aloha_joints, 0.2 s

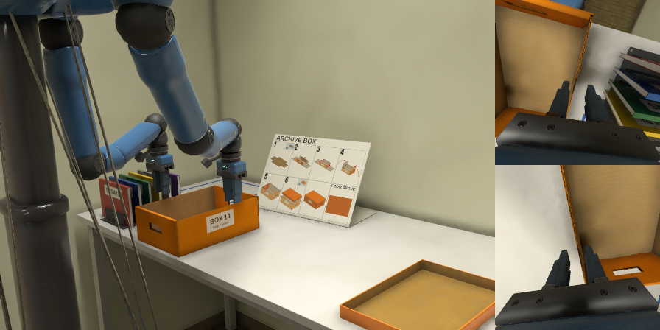R joints -35 34 56 0 -90 33, 535 101 135, 1 0 -100, -3 100 0, 30. L joints 20 0 108 1 -107 -15, 416 334 148, 2 -1 -100, -8 100 -1, 30. Torso joints 787. Base. Camera -500 -1191 617, 63 74 -22, 75 -66 -5
[0.345, 0.008, 1.877, 0.012, -1.872, -0.264, 0.31, -0.609, 0.602, 0.977, -0.003, -1.575, 0.581, 0.31, 0.787, 0.000, 0.000, 0.000]

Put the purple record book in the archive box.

[0.395, 0.099, 1.835, 0.015, -1.914, -0.076, 0.35, -0.597, 0.519, 1.198, -0.014, -1.698, 0.567, 0.31, 0.787, 0.000, 0.000, 0.000]
